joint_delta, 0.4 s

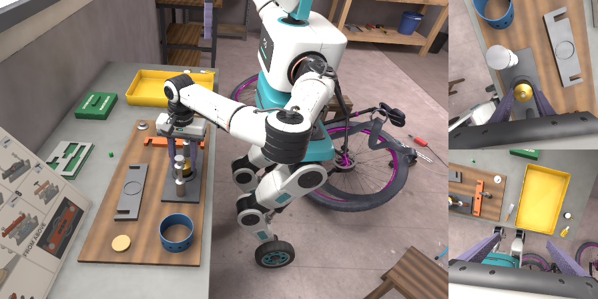R joints 140 38 -100 106 -46 100 -111, 336 -150 322, 0 0 -100, 0 -100 0, 128. L joints 101 64 -103 114 -87 86 -52, 410 297 61, -1 0 -100, 98 -20 -1, 48. Torso joints 294. Base. Camera 364 910 656, -9 -75 -65, -100 6 7

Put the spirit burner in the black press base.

L497501499502496496500490 B500500500
